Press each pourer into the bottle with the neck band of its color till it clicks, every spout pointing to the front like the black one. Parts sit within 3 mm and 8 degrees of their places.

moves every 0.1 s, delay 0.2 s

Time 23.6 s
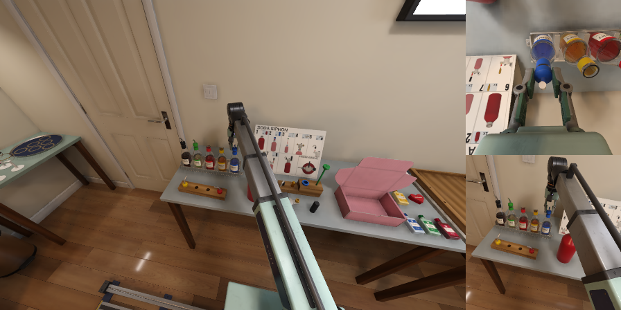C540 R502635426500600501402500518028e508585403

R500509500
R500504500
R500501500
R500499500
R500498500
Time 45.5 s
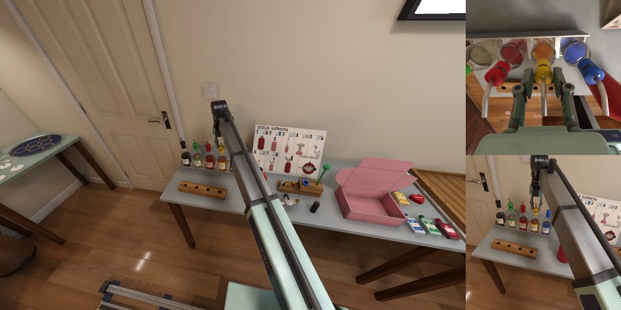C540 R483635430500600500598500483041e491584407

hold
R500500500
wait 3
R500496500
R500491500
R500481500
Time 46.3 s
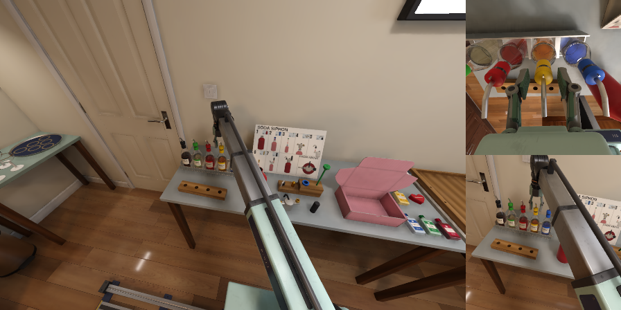C540 R483635430500600500598500483046e491584407

R500472499
R499462496
R498456492
R497456484
R496461477
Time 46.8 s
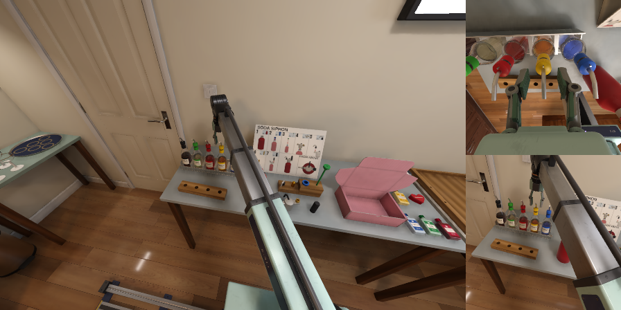C540 R483626429500600500598500483046e491576407

R496469475
R496477476
R496485482
R497491488
R499496494
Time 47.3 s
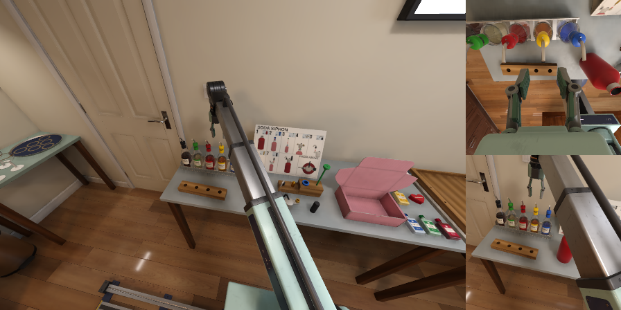C540 R481610421500600500598500483046e489562399

hold
hold
hold
R500500500
hold
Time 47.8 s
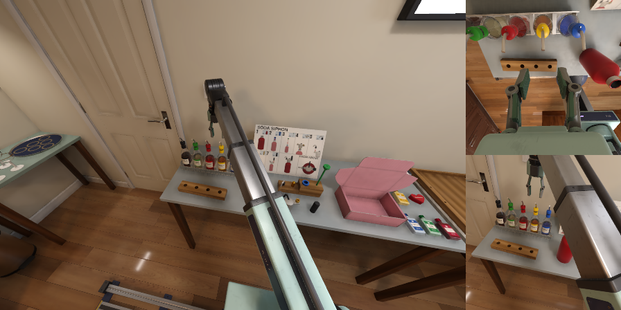C540 R481608418500600500598500483046e489560396

hold
hold
hold
hold
hold
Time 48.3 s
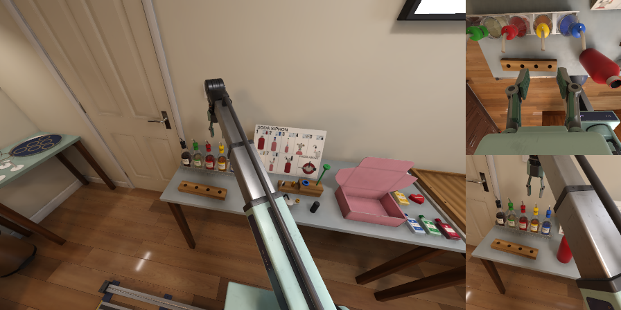C540 R481608417500600500598500483046e489560396

done
